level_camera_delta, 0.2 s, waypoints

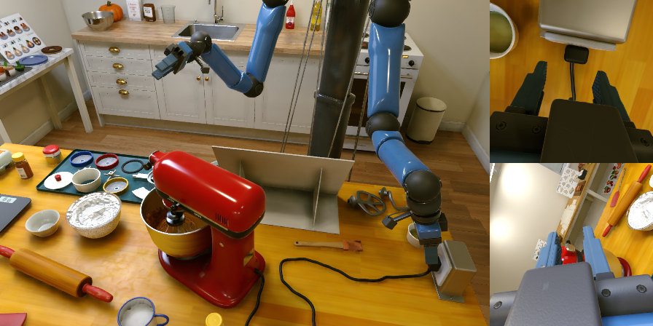R -263 403 1017, -50 14 -85, -47 78 41, 30. L 495 724 590, 34 94 -7, -18 0 -98, 60. Base. Camera 837, 0 60 80, 100 -1 0

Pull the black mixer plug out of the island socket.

R500500499500500500500 L500501498500500500500 B500500500
